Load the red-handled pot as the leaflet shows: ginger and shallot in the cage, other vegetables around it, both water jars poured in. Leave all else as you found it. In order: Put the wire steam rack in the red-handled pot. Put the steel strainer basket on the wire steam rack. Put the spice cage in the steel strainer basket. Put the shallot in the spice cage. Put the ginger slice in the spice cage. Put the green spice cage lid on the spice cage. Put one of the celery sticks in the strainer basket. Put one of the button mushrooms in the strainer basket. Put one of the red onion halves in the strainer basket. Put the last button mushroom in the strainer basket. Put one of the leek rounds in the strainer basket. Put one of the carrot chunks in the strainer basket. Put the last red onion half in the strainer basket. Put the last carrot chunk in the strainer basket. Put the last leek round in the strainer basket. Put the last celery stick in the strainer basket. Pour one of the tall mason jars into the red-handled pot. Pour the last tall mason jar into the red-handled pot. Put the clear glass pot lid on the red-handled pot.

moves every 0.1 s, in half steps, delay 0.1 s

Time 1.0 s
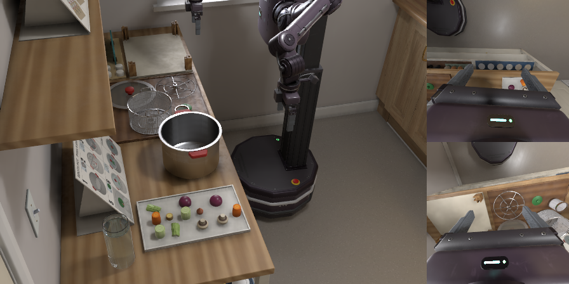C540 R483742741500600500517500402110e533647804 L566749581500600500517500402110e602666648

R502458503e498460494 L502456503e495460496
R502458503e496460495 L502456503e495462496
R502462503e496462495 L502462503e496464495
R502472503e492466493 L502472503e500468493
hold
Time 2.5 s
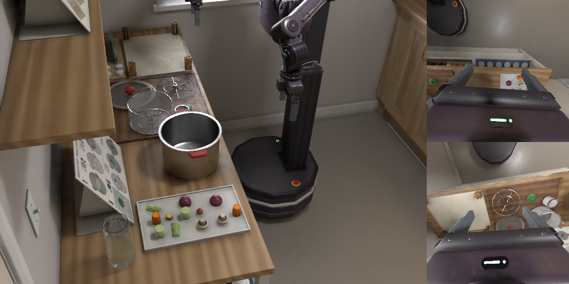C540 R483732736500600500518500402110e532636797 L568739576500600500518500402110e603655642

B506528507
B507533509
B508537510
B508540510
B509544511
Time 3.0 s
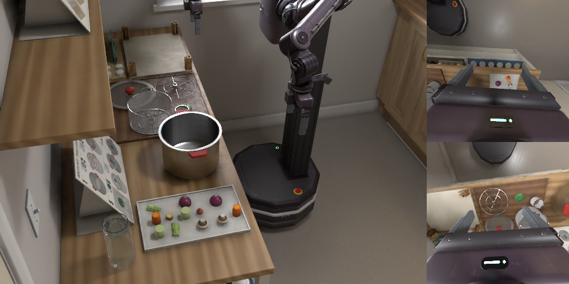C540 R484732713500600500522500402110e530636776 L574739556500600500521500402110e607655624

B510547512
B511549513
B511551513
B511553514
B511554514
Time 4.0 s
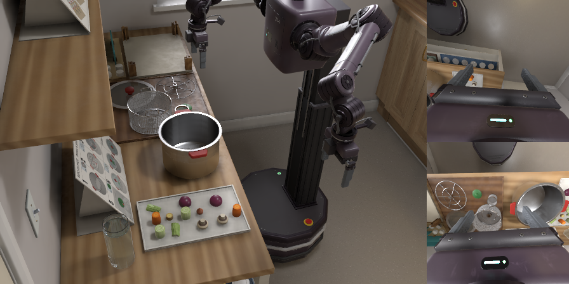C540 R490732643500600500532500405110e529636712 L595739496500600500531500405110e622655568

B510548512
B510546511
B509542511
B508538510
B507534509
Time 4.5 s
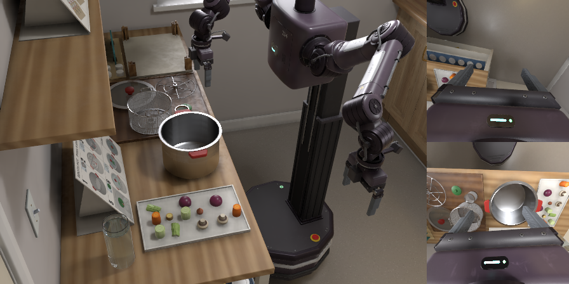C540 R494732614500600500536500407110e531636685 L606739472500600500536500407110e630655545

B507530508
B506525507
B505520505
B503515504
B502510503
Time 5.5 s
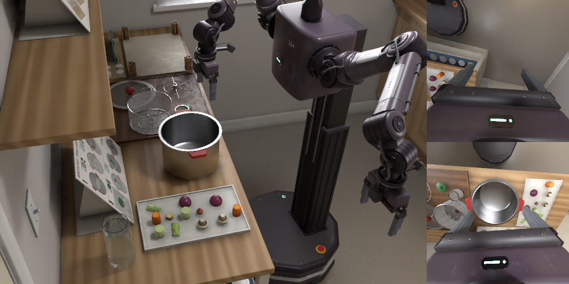C540 R497732597500600500538500407110e532636668 L613738458500600500538500407110e634655531

hold
hold
hold
hold
hold
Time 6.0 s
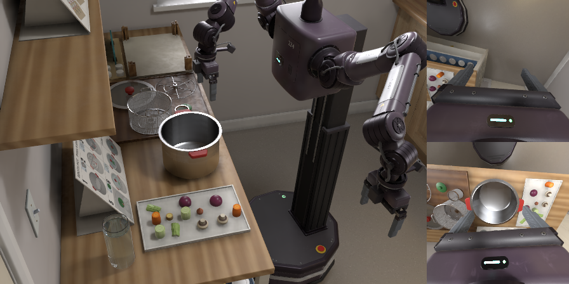C540 R498732597500600500538500408110e532636668 L613739458500600500538500407110e634655531

R484498505490512497460
R465496506482528493460
R444496511475544489460
R426496517466556488500
R414500528464564484460e419550596
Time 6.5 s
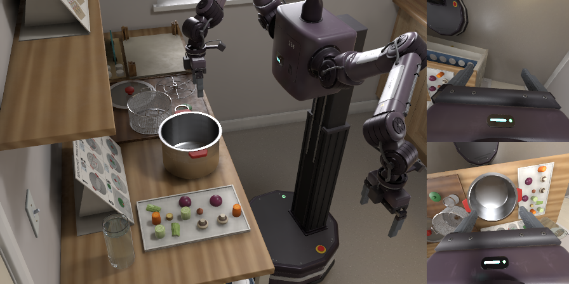C540 R486732598504598481507480402081e521640681 L613739458500600500538500407110e634655531

R409506539465568483464e415572604
R411516550471566484500e425584601
R418524560478562484500e446586592
R427530566481560484500e461582583
R433534571484556485500e475576575
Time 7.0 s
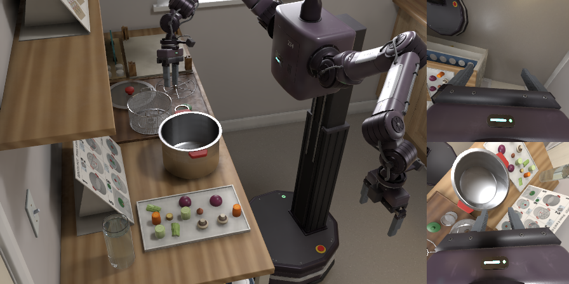C540 R462737612499589455447462425045e504661709 L613739458500600500538500407110e634655531

R441540578488552484500e487574567
R445546585491552484500e496568562
R451548585492550486500e502564558
R458548588495548486500e509558553
R467552591497546485500e516544545
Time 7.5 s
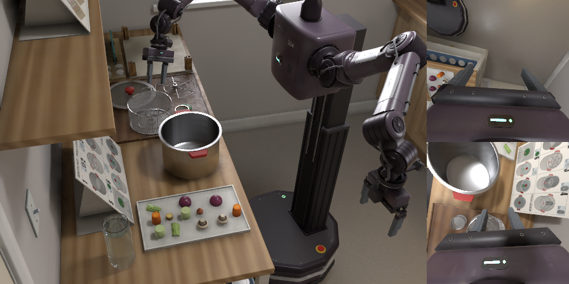C540 R447750634489586450413467463045e504680727 L613739458500600500538500407110e634655531

R474552590497546485500e521542546
R481554593498544487500e524548547
R486556597499542486500
R492556598499542486500
R498556598501542487500
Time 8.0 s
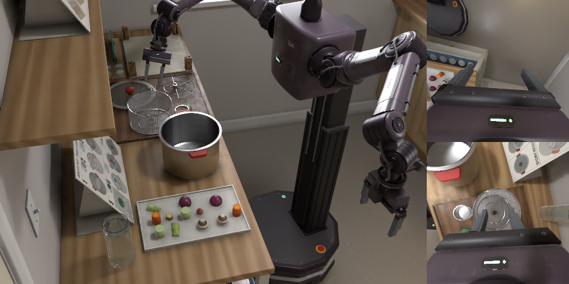C540 R441765660481587455402480503045e511691740 L613739458500600500538500407110e634655531

R505556598503540488500
R511554596503538488500
R516554597503538488500
R522552598503538488500
R528552596505538486500
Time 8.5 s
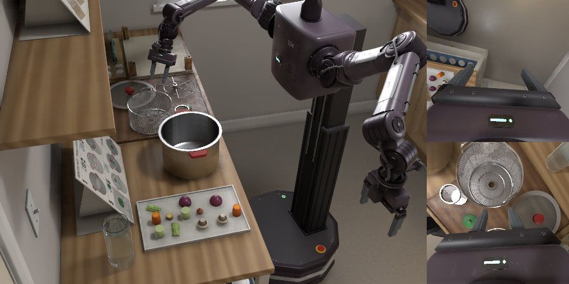C540 R444780686477591465408491539045e522700749 L613739458500600500538500407110e634655531

R531550596505536486500
R535550596506536488500
R537548594506536488500
R536544587506534488500
R535542581505530489500
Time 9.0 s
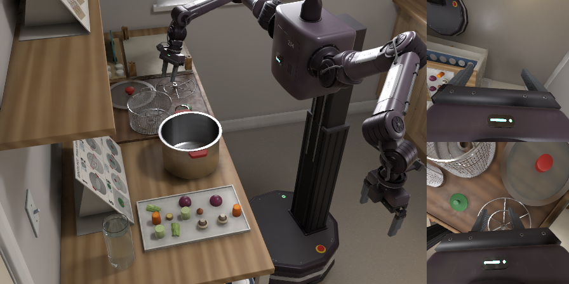C540 R453794712478595478426499567045e534706755 L613739458500600500538500407110e634655531

R527532564504522492500
R519520543504516495500
R510510520
R505504506502502499500
hold
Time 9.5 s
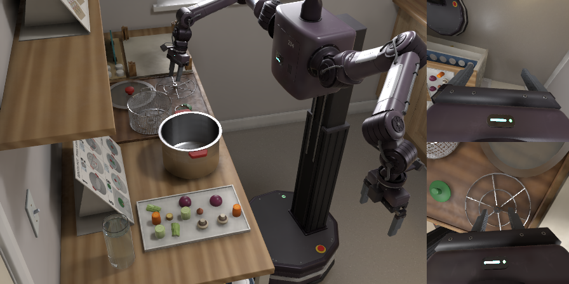C540 R457799722480597483435500576045e537707756 L613739458500600500538500407110e634655531

R500498500
R500500500
R503518500
R506538501
R504544499
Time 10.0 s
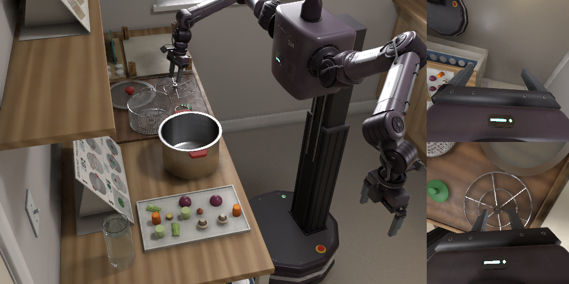C540 R458803722480597483435500576045e536706756 L613739458500600500538500407110e634655531

R504540499500500500460
R503526500500500500460
R501512502498500501460
R503502500498500501460
R503500500500500500472
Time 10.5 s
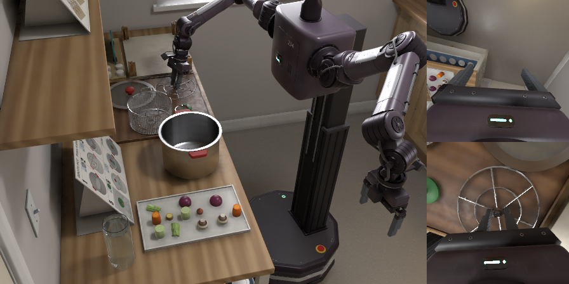C540 R458810722480597483435500576021e533706755 L613739458500600500538500407110e634655531

hold
hold
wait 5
R502498503
hold
hold
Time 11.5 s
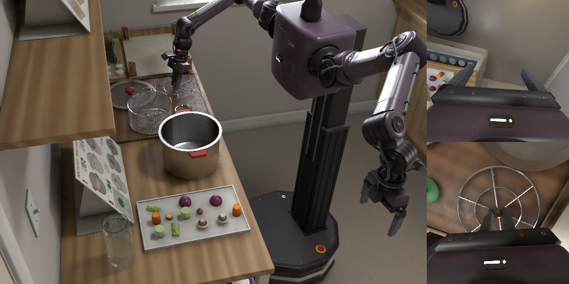C540 R458810722481597483435500576021e533706755 L613739458500600500538500407110e634655531

hold
R503474500
R503448500
R503424500
R502408499
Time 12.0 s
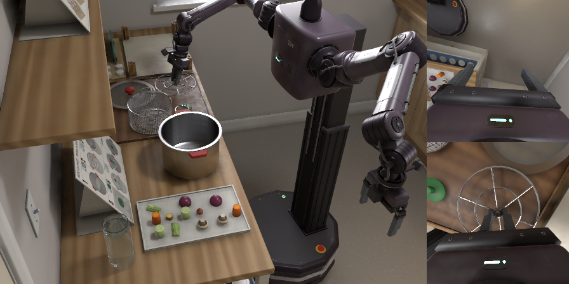C540 R458800722480597483435500576021e538707756 L613739458500600500538500407110e634655531

R501400492
R505398479
R509408459500498500500
R514420441
R515440422
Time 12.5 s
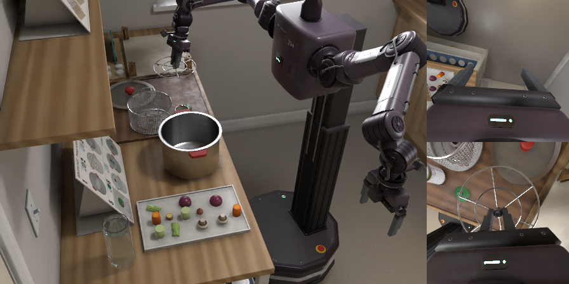C540 R460775713480596483435500576021e539706757 L613739458500600500538500407110e634655531

R517460408
R520480401
R520490399
R522496397
R523498399
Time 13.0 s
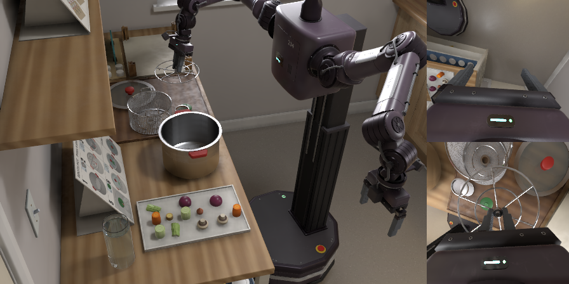C540 R465769686480597483435500576021e527702752 L613739458500600500538500407110e634655531

R521496400500498500500
R520496399
R520498399e431470446
R521496400e432468438
R521494400e434474430
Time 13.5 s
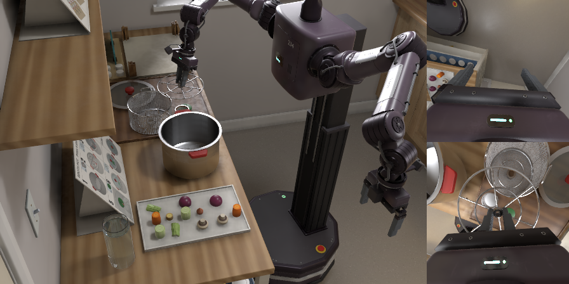C540 R470769658480597483434500575021e509695738 L613739458500600500538500407110e634655531

R521496400e437476420
R520498401
R520496401
R521496400497498500500
R521496400e465476402
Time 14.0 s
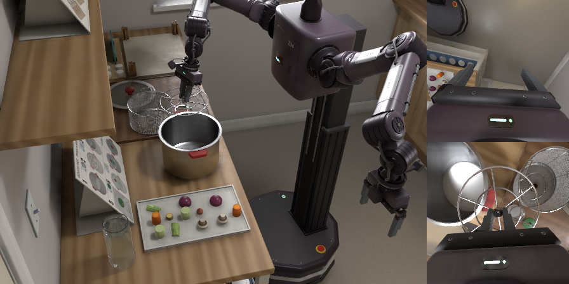C540 R476768629481597483434500575021e494690714 L613739458500600500538500407110e634655531

R521496400e474466393
R520496401e481476393
R519498407
R517496415
R514496435
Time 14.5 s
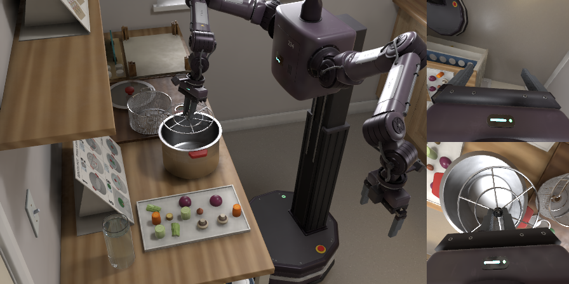C540 R481768602481597483434500575021e489685686 L613739458500600500538500407110e634655531

R510496456
R506496481
hold
R501498504500498500500
hold
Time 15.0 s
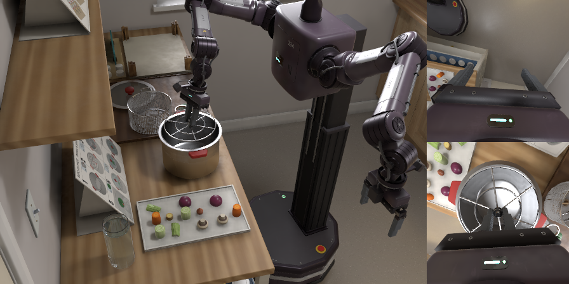C540 R482768596481597482433500574021e489685680 L613739458500600500538500407110e634655531

hold
R501520502
R501546502
R502568503
R502580503
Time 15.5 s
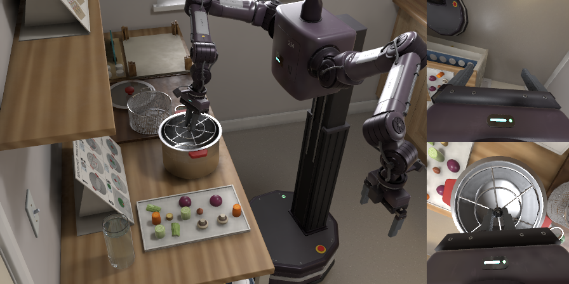C540 R482777596481597483433500574021e488690679 L613739458500600500538500407110e634655531

R502586503e496544481
R501588502e498542477
R501586502
R502582503
R502566503
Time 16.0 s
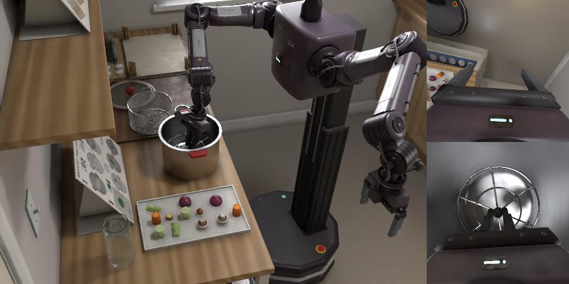C540 R482801596481597483433500574021e488702675 L613739458500600500538500407110e634655531

R501546502
R501530502
R502522503498500501516
R502516503
R501508504
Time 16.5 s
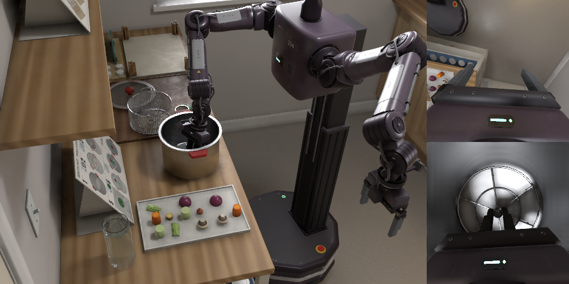C540 R482811596481596482433500574021e488707673 L613739458500600500538500407110e635655531

R500502503
hold
hold
R501498502500500500500
hold
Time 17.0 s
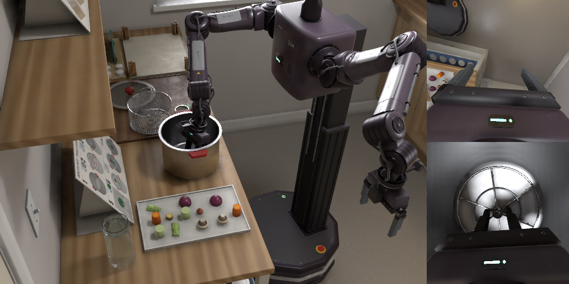C540 R482811596481597482433500574037e488708673 L613739458500600500538500407110e634655531

hold
R502498503
R502494503
R500476503
R500454503500502500500
R502428503500504500500
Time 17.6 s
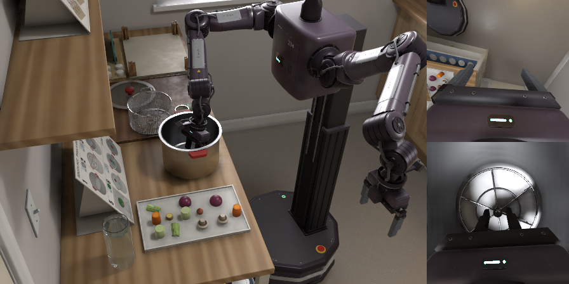C540 R482806596481597482433500575037e488705674 L613739458500600500538500407110e634655531

R502410503e499450506
R501400504502504499500e502442506
R497400510502504499523
R487406522500504500500
R474416539500504500500
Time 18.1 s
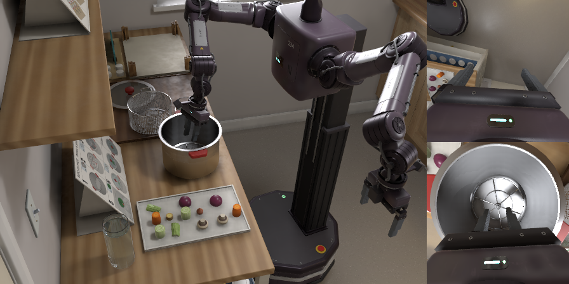C540 R481781598480597483436500577037e488691680 L613739458500600500538500407110e634655531

R458440558502504499500
R447466573502506499500
R441486582
R440498584500504500500
R440502584e512500563
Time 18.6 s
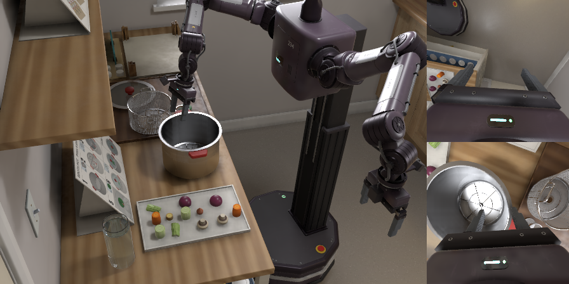C540 R466772617480597485439500580060e490688699 L613739458500600500538500407110e634655531

R440502584500504500500
R440502584500504500500
R440502584500504500500
R438502585500504500500
R440504584500504500500
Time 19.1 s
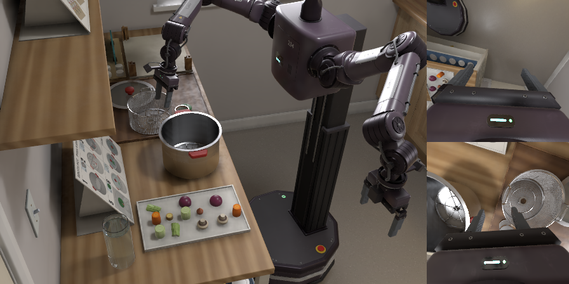C540 R449773639480597485442501582060e494689715 L613739458500600500538500407110e634655531

R445514580500504500500
R450526571502504499500e506508515
R463546554e500512503
R476558532501504502500
R490556517
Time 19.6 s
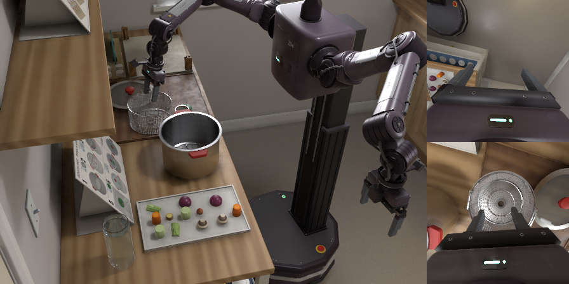C540 R437783655480597487445500583060e496693720 L613739458500600500538500407110e634655531

R498542507
R502522503
hold
hold
hold
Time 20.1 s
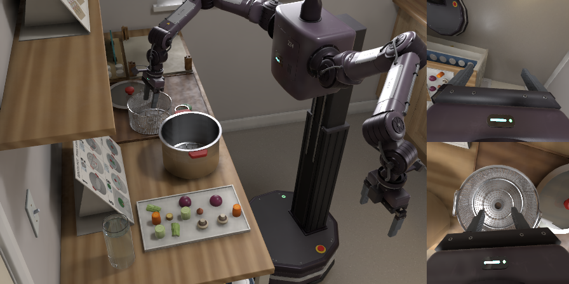C540 R437788656480597487445500584060e495696719 L613739458500600500538500407110e634655531

hold
hold
R501520502
R501540502
R501552502
R501556502
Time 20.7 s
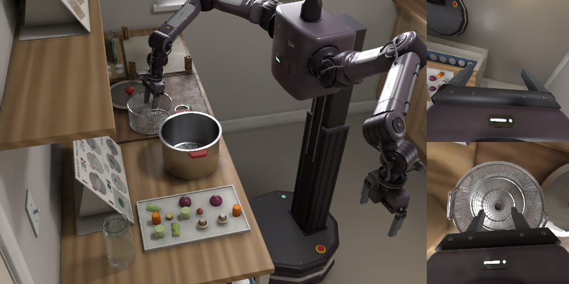C540 R436796655480597487445500584060e494699718 L613739458500600500538500407110e634655531

R501558502
R501556502
R502548503
R502538503498502501460
R501524502498502501460
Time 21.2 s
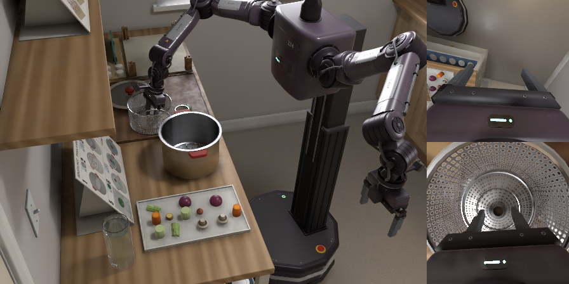C540 R436810655480597487446500584060e493705714 L613739458500600500538500407110e634655531

R501512502500500500460
hold
R502500503
R502500503500500500460
R501500502500500500462
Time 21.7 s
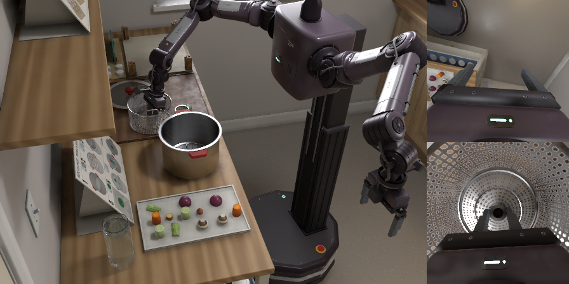C540 R436812655480597487446500584037e492706714 L613739458500600500538500407110e634655531

R501500502
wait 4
R501478502e499484498
R501452502
R500422503
R504406505
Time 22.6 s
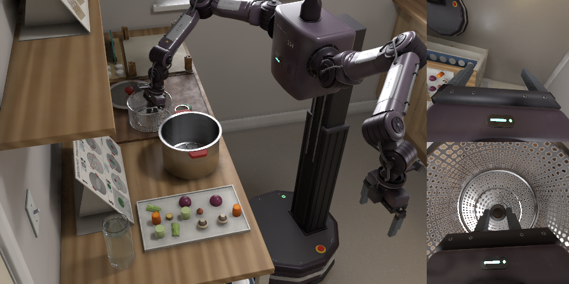C540 R436805655480597487446500584037e493701716 L613739458500600500538500407110e634655531

R503394500500502500500
R506396495
R514400482499502498500
R525406470
R539424452500502500500e497466482
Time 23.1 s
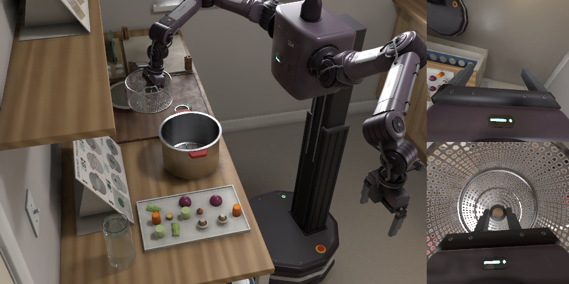C540 R438778653480597487447500585037e496692719 L613739458500600500538500407110e634655531

R552444435e490470465
R557466426e486480461
R561484421e482488451
R564496421500502500500e482490444
R564502421
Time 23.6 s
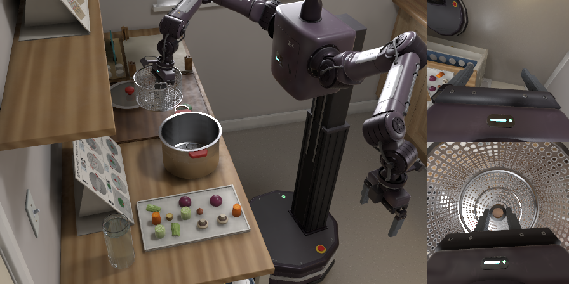C540 R453768633479597488448500585037e492686708 L613739458500600500538500407110e634655531

R562502422
R564502421
R564502421497500500500
R564502421e495486419
R559500425e504474413
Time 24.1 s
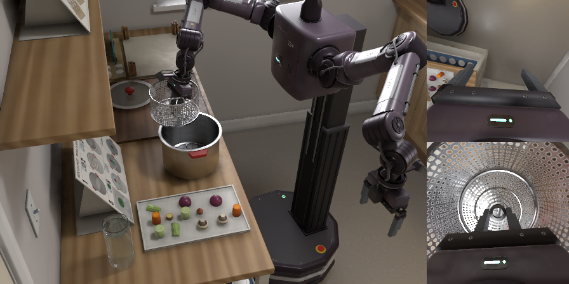C540 R470770611479597487449500586037e489685689 L613739458500600500538500407110e634655531

R555500433500502500500e507480418
R544500448e509484434
R528498467e510482453
R513498488e507488475
hold
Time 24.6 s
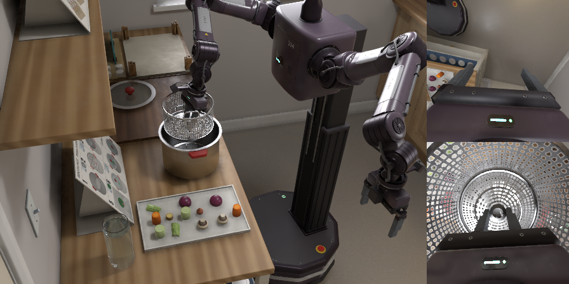C540 R482770595479597488450500586037e491680675 L613739458500600500538500407110e634655531

hold
hold
hold
hold
R503518500
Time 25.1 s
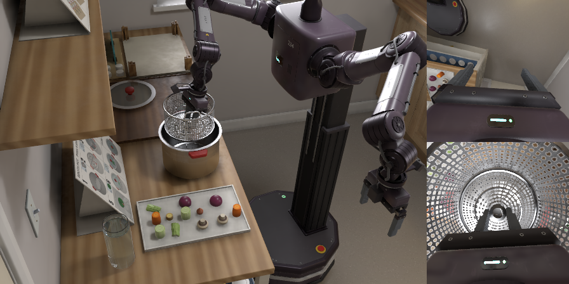C540 R482770596479597488450500586037e491680675 L613739458500600500538500407110e634655531

R502542503
R502566503 L501498504
R502580503
R502586503
R504582502
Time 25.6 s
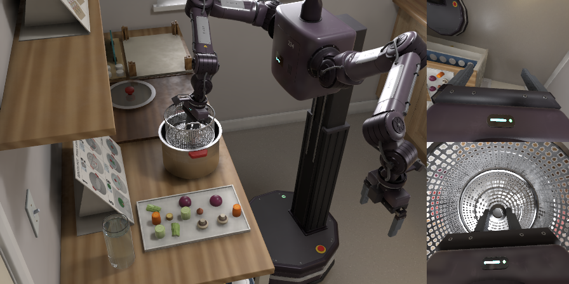C540 R482787596480597488450500587037e489690671 L613739458500600500538500407110e634655531

R504570502e500540476
R502556503e501526482
R502538503
R502528503
R500520503
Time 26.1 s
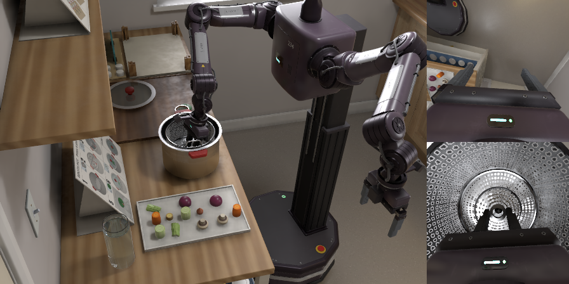C540 R482803595479597488450500586037e489698668 L613739458500600500538500407110e634655531

R501520504
R502520503
R501520502500500500516
R501516502
R502508503
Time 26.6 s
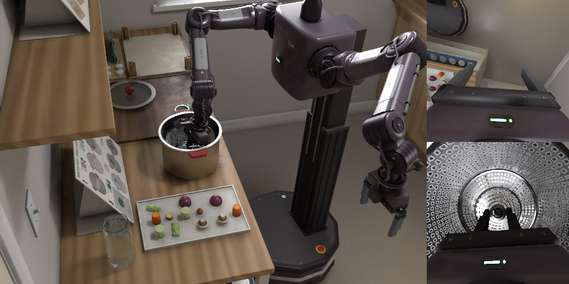C540 R482810595480597488450500586037e489702666 L613739458500600500538500407110e634655531

hold
hold
hold
R501500502
hold
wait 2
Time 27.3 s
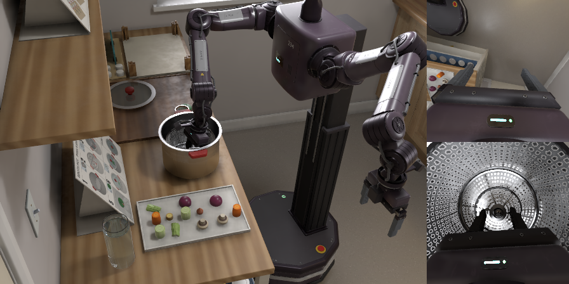C540 R482810595479597488450500586053e489702666 L613739458500600500538500407110e634655531

hold
hold
R501498504
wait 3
R501476502
R502450503
R501424504498498501500
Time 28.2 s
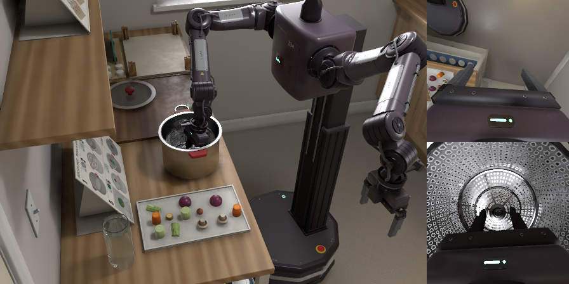C540 R482807595479597488450500586053e489699668 L613739458500600500538500407110e634655531

R501408504
R501400504500496500500
R500398510500496500532e507440520
R497404527500494500500
R493416548500492500500
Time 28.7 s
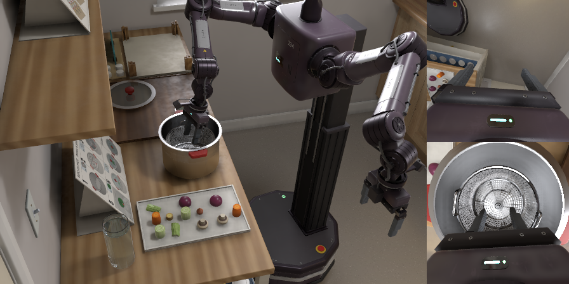C540 R482781597479597486447501585053e490683676 L613739458500600500538500407110e634655531

R487440574500490500500
R483464592500488500500
R482484600500488500500
R480494601500488500500e519498600
R481498603500488500500
